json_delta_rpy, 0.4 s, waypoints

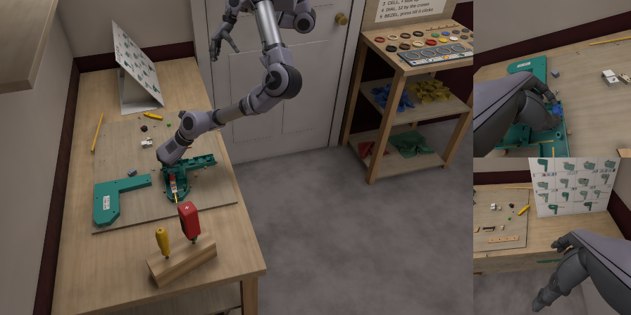R 222 -64 1049, -37 44 -82, 92 6 -39, 96, tips 15 -12 123, 26 105 124, 5 106 125, -16 106 122, -40 102 103. L 290 498 913, 17 -29 -94, -73 -68 8, 7, tips 14 -31 124, 22 -62 125, 5 -44 63, -12 -42 56, -28 -40 51. Base. Camera -216 1402 1846, 20 -71 -68, -97 -24 -4

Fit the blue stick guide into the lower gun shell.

{"right": {"position": {"x": -0.1, "y": 0.0, "z": 0.0}}, "left": {"position": {"x": 0.4, "y": 0.9, "z": -8.4}, "rotation": {"roll": 0.0, "pitch": 0.1, "yaw": 0.0}, "grip": 0.00, "thumb": {"thumb_x": 1.9, "thumb_y": -11.4, "thumb_z": -3.0}, "index": {"index_x": -1.0, "index_y": 10.7, "index_z": -3.7}, "middle": {"middle_x": 0.0, "middle_y": 0.0, "middle_z": -0.1}, "ring": {"ring_x": 0.1, "ring_y": 0.0, "ring_z": -0.1}, "little": {"little_x": 0.2, "little_y": -0.1, "little_z": -0.1}}, "base": {"forward": 0.0, "left": -0.2, "turn_left": 0.0}}
